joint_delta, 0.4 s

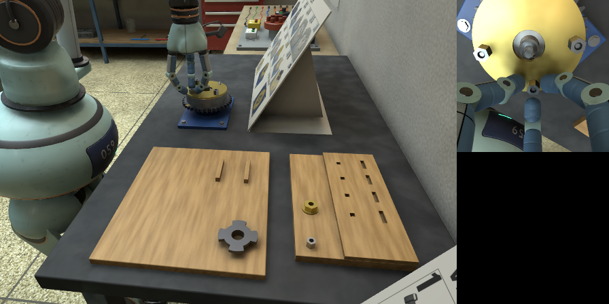R joints -18 5 140 -5 28 104, 266 94 946, -1 0 -100, 15 -99 0, 19, tips 0 -18 146, 15 8 146, -16 9 147. Torso joints 282. Base. Camera 443 -610 1246, -11 82 -57, 99 11 -3

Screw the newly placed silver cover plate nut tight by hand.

R499503501496496389491t500504500i496498500m504498500 B500500500
